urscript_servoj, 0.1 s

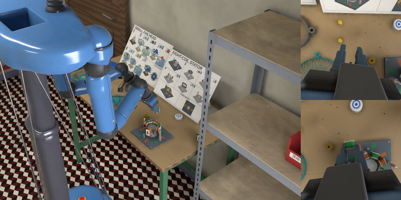R joints -24 -1 109 -9 -82 19, 495 -69 122, 45 4 -89, 8 -100 0, 21. L joints -12 0 104 0 -71 0, 550 120 117, 54 -11 -83, -20 -98 0, 26. Torso joints 758. Base. Camera -591 -1430 1403, 50 65 -57, 79 -61 0
servoj([-0.4141, -0.0218, 1.9032, -0.1493, -1.4325, 0.3243]) # right
rq_move(197) # right
servoj([-0.2012, 0.0078, 1.8147, -0.0030, -1.2395, 0.0025]) # left
rq_move(184) # left
set_torso([0.758])
set_base([0.000, 0.000, 0.0000])

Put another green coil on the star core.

servoj([-0.5099, -0.1273, 2.0081, -0.2566, -1.4815, 0.5653]) # right
rq_move(254) # right
servoj([-0.2015, 0.0071, 1.8157, -0.0036, -1.2395, 0.0030]) # left
set_base([0.000, 0.000, 0.0001])
